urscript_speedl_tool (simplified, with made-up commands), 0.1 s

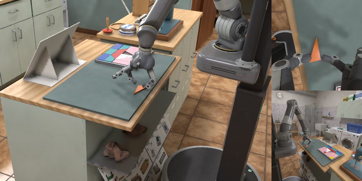R 53 712 1374, -8 100 5, -89 -10 45, 31, tips 0 -28 158, 30 125 157, 0 26 160, -30 125 157. Base. Camera 756, 2 48 88, 100 -5 0

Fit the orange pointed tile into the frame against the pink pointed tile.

speedl(in_tool([0.000, 0.000, 0.000, 0.00, 0.00, 0.00]), a=5)
rq_move(204)
set_thumb([0.000, 0.000, 0.000])
set_index([0.000, 0.000, 0.000])
set_middle([0.000, 0.000, 0.000])
set_ring([0.000, 0.000, 0.000])
set_base([0.000, 0.000, 0.00])
